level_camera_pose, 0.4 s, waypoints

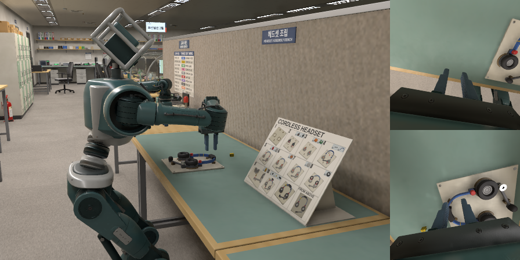R 76 424 1613, 0 100 0, -94 0 -33, 30. L -158 363 1889, 0 100 0, 31 0 -95, 29. Base. Camera 517, 0 21 98, 100 0 0
R519606653500600500406500467030 L461591722500600500531500405029 B500500500

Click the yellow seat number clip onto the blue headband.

R513600618500600500405500467030 L494598713501600500532500405029
